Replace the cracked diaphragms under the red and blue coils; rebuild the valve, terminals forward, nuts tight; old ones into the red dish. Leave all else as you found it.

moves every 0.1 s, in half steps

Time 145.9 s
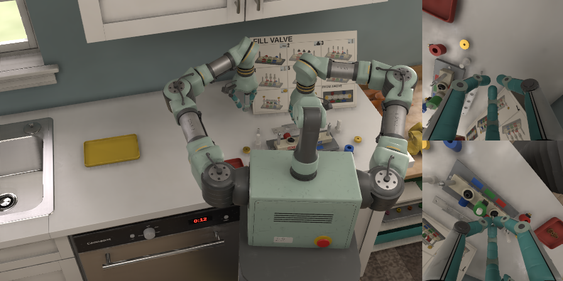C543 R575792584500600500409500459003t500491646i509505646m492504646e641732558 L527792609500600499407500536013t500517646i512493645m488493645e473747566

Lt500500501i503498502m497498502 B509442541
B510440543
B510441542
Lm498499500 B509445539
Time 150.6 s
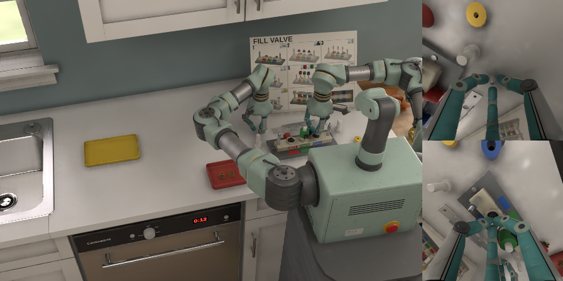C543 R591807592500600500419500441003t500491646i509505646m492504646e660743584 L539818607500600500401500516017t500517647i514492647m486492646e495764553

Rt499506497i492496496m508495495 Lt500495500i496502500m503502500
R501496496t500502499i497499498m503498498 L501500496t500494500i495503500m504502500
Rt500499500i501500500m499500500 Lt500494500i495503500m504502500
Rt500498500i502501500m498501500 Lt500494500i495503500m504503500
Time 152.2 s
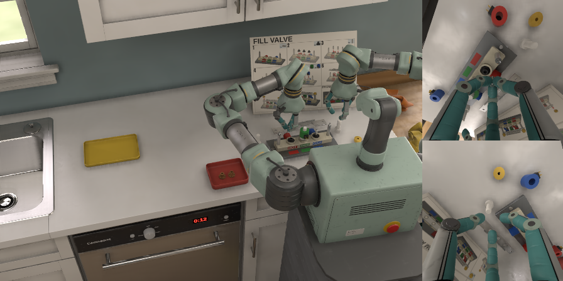C543 R614802608500600500419500441032t500476646i521512646m479512647e678738580 L565801589500600500401500516003t500508646i508495646m491495646e503756558

R516536511 L529520474
hold
L501502494
hold
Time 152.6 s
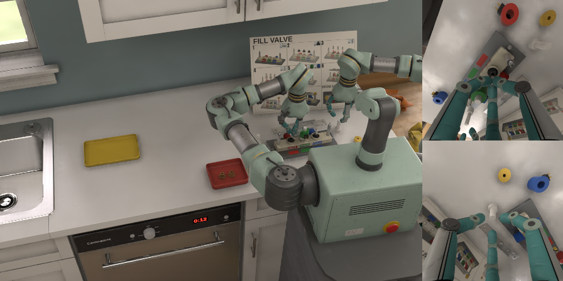C543 R615805609500600500419500441032t500476646i521512646m479512647e679741580 L568803587500600500401500516003t500508646i508495646m491495646e505758559

hold
hold
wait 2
R497496495 L498498498
hold
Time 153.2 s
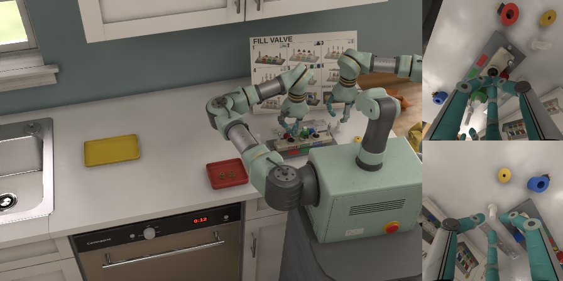C543 R615805609500600500419500441032t500476646i521512646m479512647e679741580 L568804587500600500401500516003t500508646i508495646m491495646e505758559

L498498498
hold
hold
R502512498500498500500 L499500496
R502528500 L497504495
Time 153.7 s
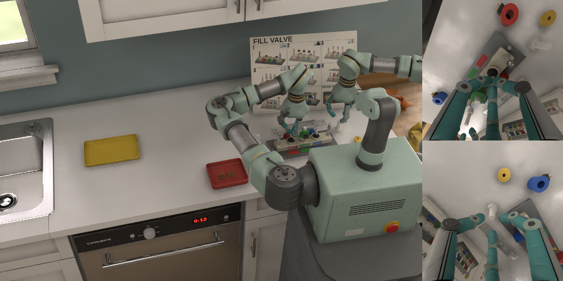C543 R615806609500600500419500441032t500476646i521512646m478512647e679741580 L567804587500600500401500516003t500508646i508495646m491495646e505759559

R502544498500498500500 L497510495
R500550498 L497514495
R500550498 L499516496e504522501
R500550498 L500512498
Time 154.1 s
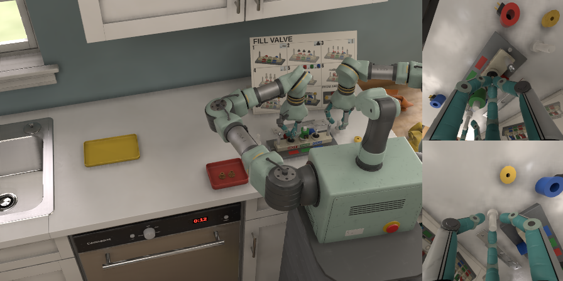C543 R615815609500600500420500440032t500476646i521512646m478512647e679746581 L567807586500600499401500516003t500508646i508495646m491495646e504761558

R500540498 L500508498
R501530496
hold
hold
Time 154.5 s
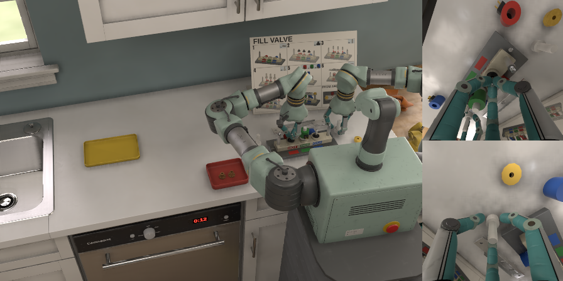C543 R615821609500600500420500440032t500476646i521512646m478512647e679750581 L567807586500600500401500516003t500509646i508495646m491495646e504762558

hold
R500498498
hold
Rt500504500i497499500m504498500 Lt500494497i492505496m508505496
R498498498t500505500i496498500m505498500 L500498498t500498499i497502499m503502499
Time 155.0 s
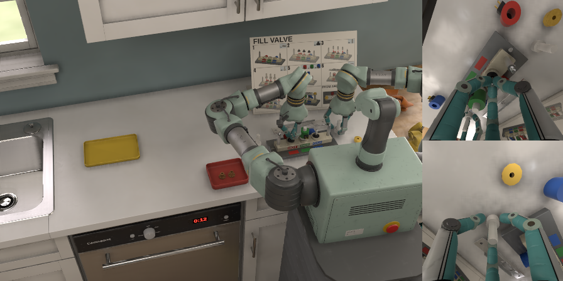C543 R616821609500600500420500440029t500478646i520511646m480511647e679751581 L567807586500600500401500516003t500509646i508495647m491495646e504762558

R498500498t500505500 L500496498t500501500i501500500m499500500
Rt500505500i496498500m505498500 Lt500502500i502499500m498499500
Rt500505500i496498500m504497500 Lt500503500i503498500m497498500
Rt500501500i500500501m501499500 Lt500504500i503498500m496498500
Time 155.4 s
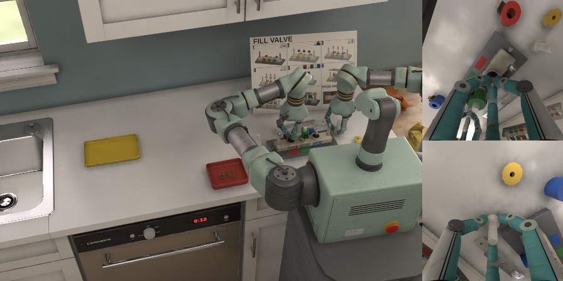C543 R615821609500600500420500440021t500482647i517510647m484510647e679751581 L567807587500600499401500516009t500512647i511494647m488493646e504762558

R500494498t500503498i496497498m504497497 L500494498t500512500i510494500m490494500
R500478498t500506496i492495495m509495495 L498476498t500512500i510494500
R499456496t500509496i489493494m511493494 L496458497
R493424493i490494495m510494495 L486444500
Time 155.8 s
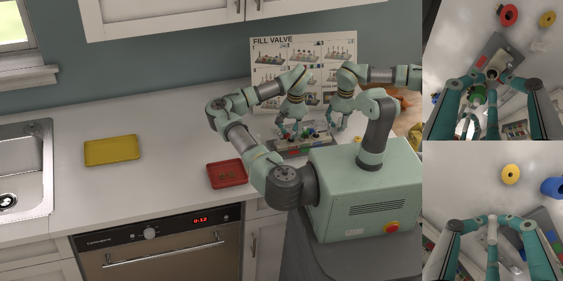C543 R615817609500600500420500440019t500482646i515509646m485509646e679749581 L567803587500600500401500516031t500524647i520488647m480488646e504760559

R486402488 L469442501
R467384476m509494495 L442452505
R447384463 L417466509
R426404445 L399488512
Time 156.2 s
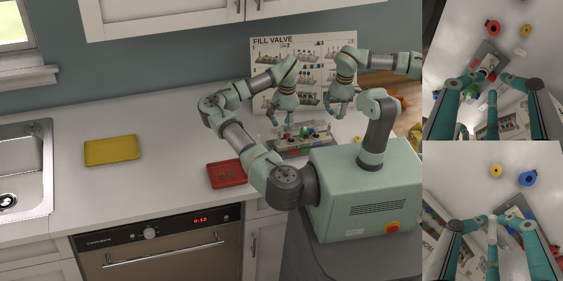C543 R609798605500600500420500440019t500482646i515509646m485509646e676738580 L557795588500600500401500516033t500524647i521488647m479488646e498753555

R413436437 L390506514
R411478435 L401526512
R417514440 L421540509
R441540454500502500500 L450546506
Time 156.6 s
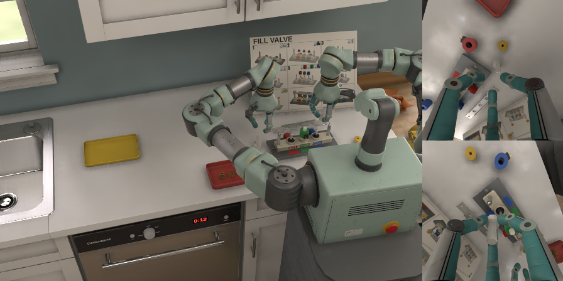C543 R594795595501600500420501440019t500482646i515509646m485509646e665734582 L540801590501600499401501516033t500524647i521488647m479488646e487754548

R464548470 L473542502
R486534486 L490526500
R497516493
Ri492493496m508493496
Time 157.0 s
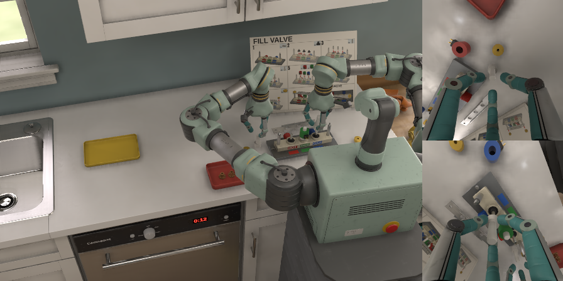C543 R591801592501600500419500441019t500482646i515509646m485509646e660738583 L537805591500600499401501516033t500524647i521488647m479488646e485758546

hold
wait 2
L502498498
L504498499
R504498499
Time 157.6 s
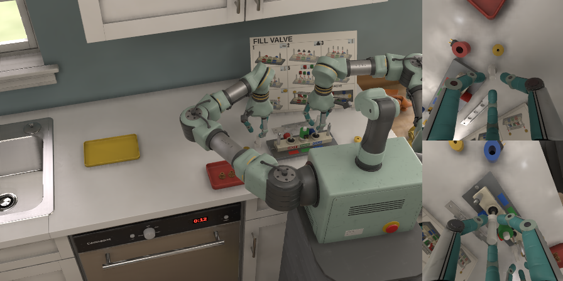C543 R591801592500600500419500441019t500482646i516508646m485509646e660738583 L538805591500600500401500516033t500524647i521488647m479488646e485758546

hold
hold
hold
R501500496 L504512499
